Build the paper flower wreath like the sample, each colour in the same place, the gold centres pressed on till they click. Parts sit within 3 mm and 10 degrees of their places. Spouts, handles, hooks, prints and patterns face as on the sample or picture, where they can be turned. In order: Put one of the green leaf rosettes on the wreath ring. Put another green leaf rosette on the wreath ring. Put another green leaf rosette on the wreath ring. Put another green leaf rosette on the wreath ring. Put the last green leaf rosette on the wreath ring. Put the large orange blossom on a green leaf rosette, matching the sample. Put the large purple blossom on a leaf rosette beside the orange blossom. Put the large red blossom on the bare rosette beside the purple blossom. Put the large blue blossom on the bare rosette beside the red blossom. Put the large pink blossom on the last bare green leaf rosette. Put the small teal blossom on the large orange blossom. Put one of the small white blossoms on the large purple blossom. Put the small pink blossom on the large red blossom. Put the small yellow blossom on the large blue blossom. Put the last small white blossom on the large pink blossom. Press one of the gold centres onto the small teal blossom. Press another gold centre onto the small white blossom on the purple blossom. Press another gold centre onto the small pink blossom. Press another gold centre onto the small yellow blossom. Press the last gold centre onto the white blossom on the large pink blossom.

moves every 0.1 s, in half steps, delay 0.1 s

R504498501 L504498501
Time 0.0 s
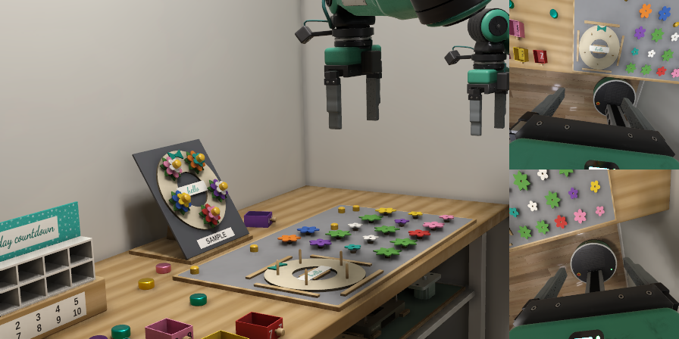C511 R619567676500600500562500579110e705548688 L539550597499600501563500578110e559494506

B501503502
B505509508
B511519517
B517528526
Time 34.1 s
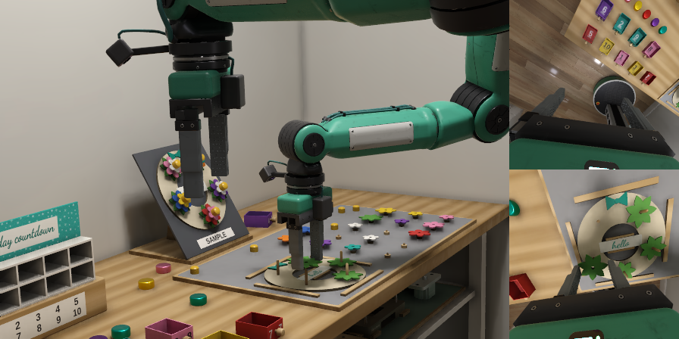C511 R517611597500600500558500581053e604551631 L482550478499600500519500598110e542494406

hold
hold
R504502503
R504506503500500502500
R502512502
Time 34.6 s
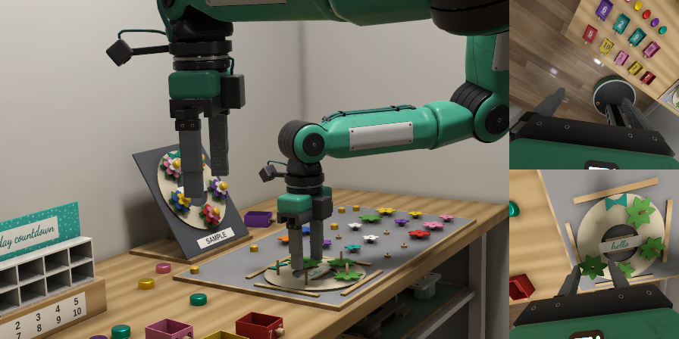C511 R517612598500600500558500581053e604551632 L482550478499600500519500598110e542494406

R502514502
R502516502
R502518500
R502522500
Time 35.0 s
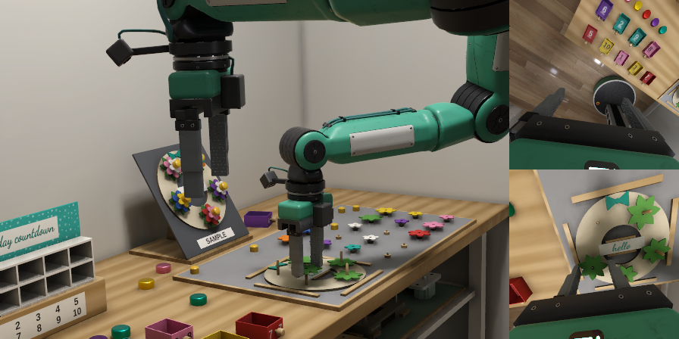C511 R517616598500600500558500581053e604551631 L482550478499600500519500598110e542494406

R502524500
R504520503
R502514502
hold
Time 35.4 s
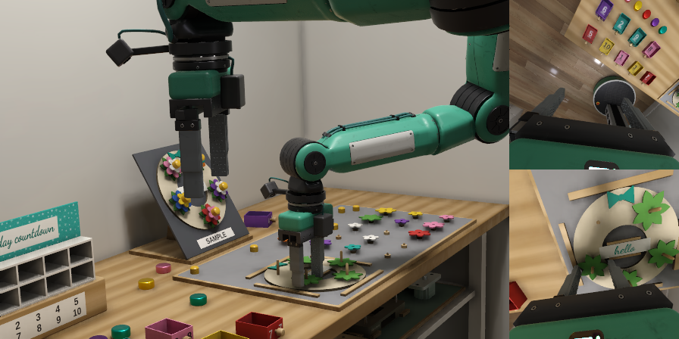C511 R517620598499600500558500581053e604552630 L482550478499600500519500598110e542494406

hold
hold
R502498500500500500510
R502498500500500500507
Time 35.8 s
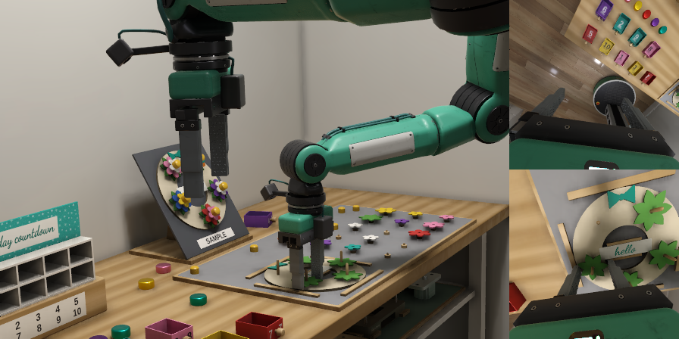C511 R517620598500600500558500581062e604552630 L482550478499600500519500598110e542494406

hold
hold
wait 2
R502480500
R504460503e499498514
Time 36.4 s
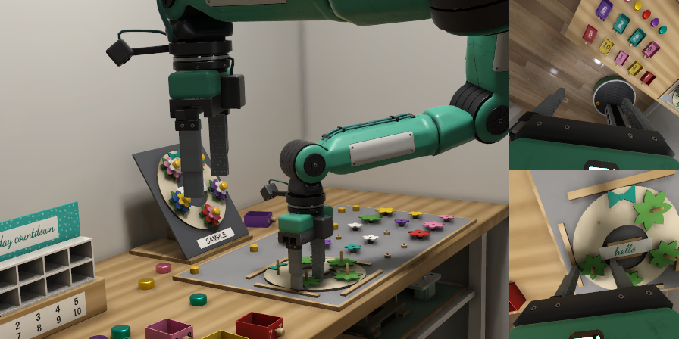C511 R517620598500600500558500581060e604552630 L482550478499600500519500598110e542494406

R507448514
R512450531500500500503
R522468553
R530488574500498500500
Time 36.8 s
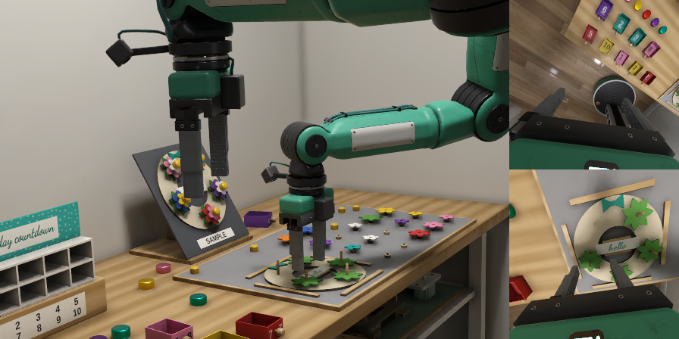C511 R518610602499600500558501581063e607550636 L482550478499600500519500598110e542494406

R540500592
R542500603500496500500
R543500607
R543500607
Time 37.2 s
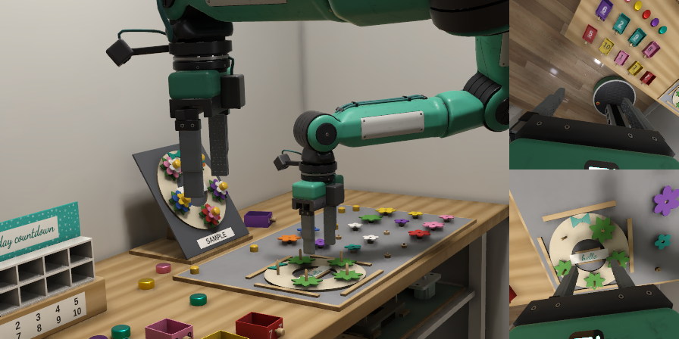C511 R526610621499600500556500583063e617546649 L482550478499600500519500598110e542494406

R542500605500498500500
R542498605
R543498607500498500500
R544500605500498500500
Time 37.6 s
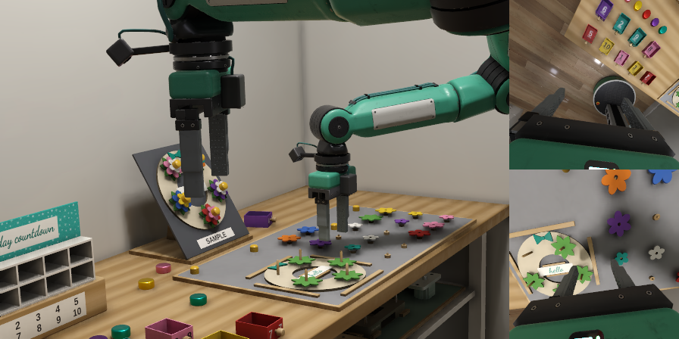C511 R534610643499600500556501583063e627538661 L482550478499600500519500598110e542494406

R545500607500496498500
R544498605
R544498605500498500500
R544500605
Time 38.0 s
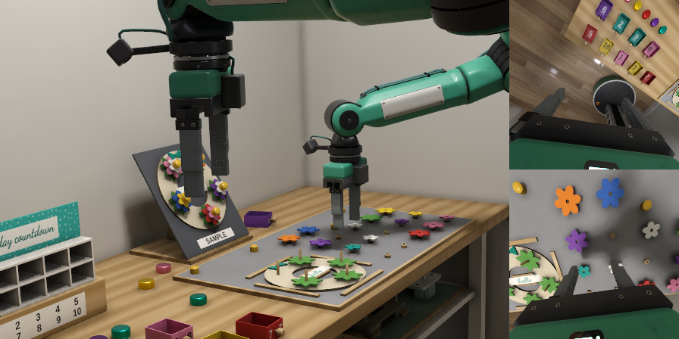C511 R543610664500600499554501584063e634528672 L482550478499600500519500598110e542494406

R544500605502498500500
R544498605
R544498605500498500500
R542502605500496500500
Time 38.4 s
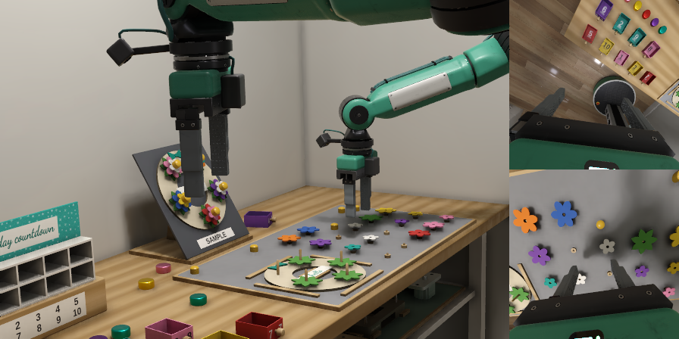C511 R552610686500600500553500585063e639519679 L482550478499600500519500598110e542494406

R539512596
R534522581
R527524559
R517518536502498500500
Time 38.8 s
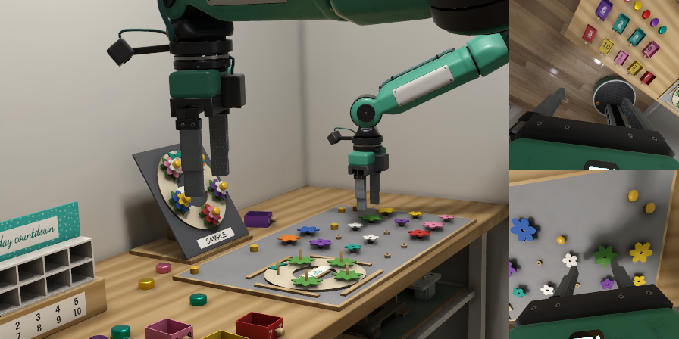C511 R560613705500600499551501586063e640516682 L482550478499600500519500598110e542494406

R509508516
R503502505
hold
hold
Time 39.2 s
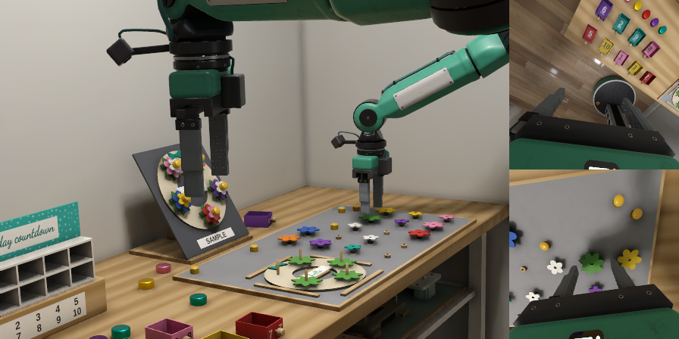C511 R561615708500600500551500586063e639516682 L482550478499600500519500598110e542494406

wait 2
R501498496
hold
R501498496
hold
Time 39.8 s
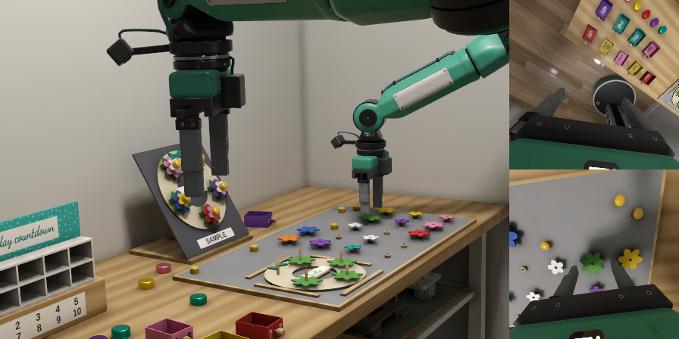C511 R561615708500600500551500586063e639516682 L482550478499600500519500598110e542494406

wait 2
R502508498
R500518498500500498500
R500522498
R502516500
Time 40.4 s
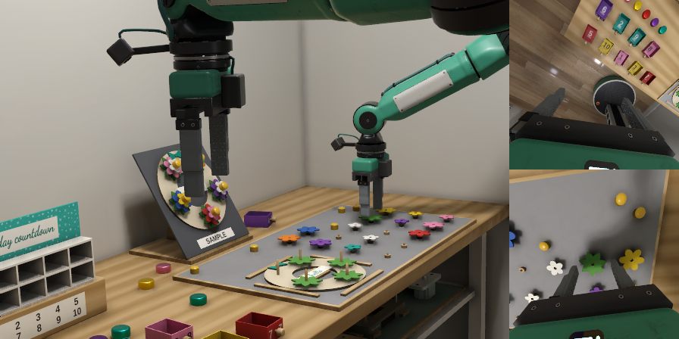C511 R560618708500600500551500586063e638518681 L482550478499600500519500598110e542494406

R502510498
hold
R502500498
R502498500500500500487
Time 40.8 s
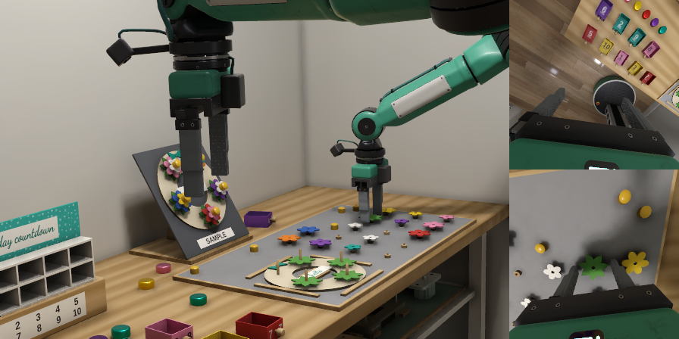C511 R560620708501600500551500586063e637519681 L482550478499600500519500598110e542494406

hold
hold
hold
hold
R502498498500500500496
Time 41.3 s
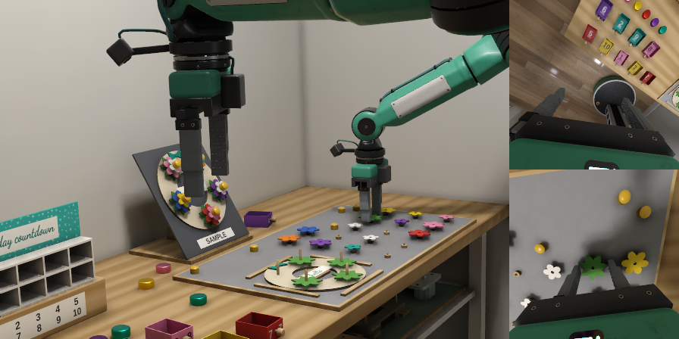C511 R561620708501600500551500586053e637519681 L482550478499600500519500598110e542494406

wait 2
R502482500
R500466498
R494452489
R485452472
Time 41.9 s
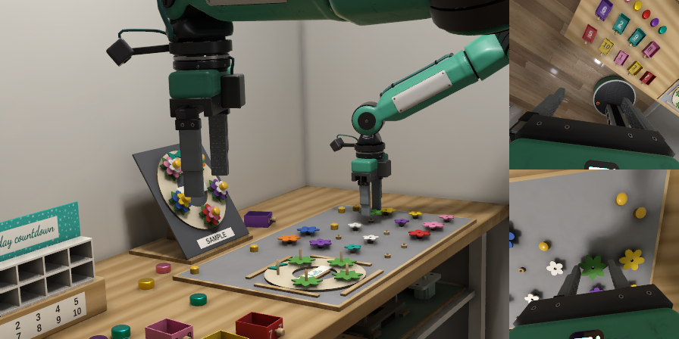C511 R560614707501600500551500586053e639516683 L482550478499600500519500598110e542494406

R473468452500502502500
R461486431
R449498412
R442498402500502500500
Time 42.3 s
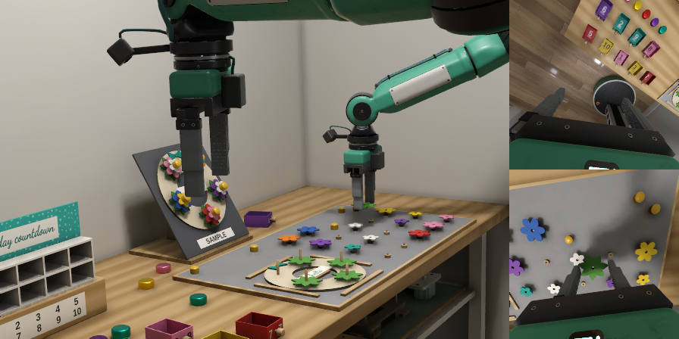C511 R552610694500600500551500586053e637519681 L482550478499600500519500598110e542494406

R441500400
R441500398498502502500
R443498399498502502500
R443498399500504500500
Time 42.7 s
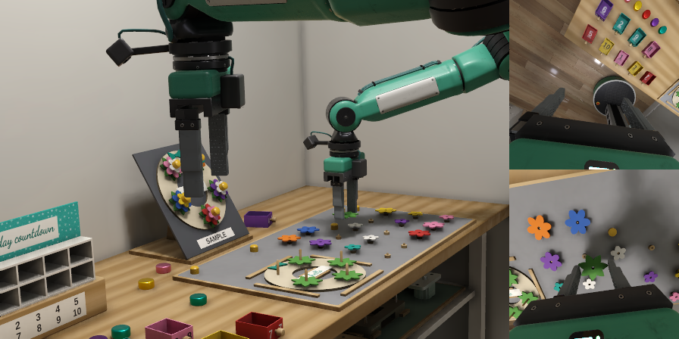C511 R540610673500600500553500585053e630528674 L482550478499600500519500598110e542494406

R441498398
R443500400500502500500
R443498400500502502500
R442498402
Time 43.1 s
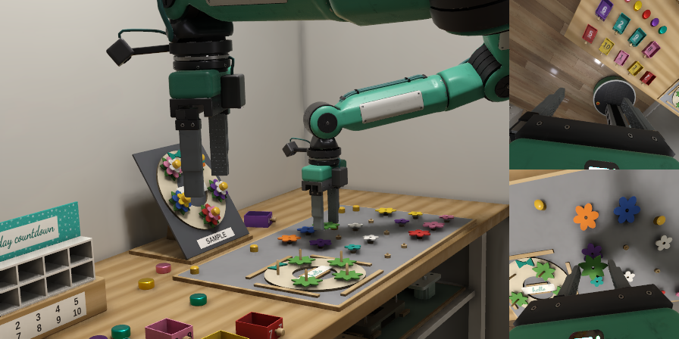C511 R527610653500600500555500584053e619538664 L482550478499600500519500598110e542494406

R443498400500502502500
R443500400500502500500
R443500400500502500500e432526443
R443500400500502500500
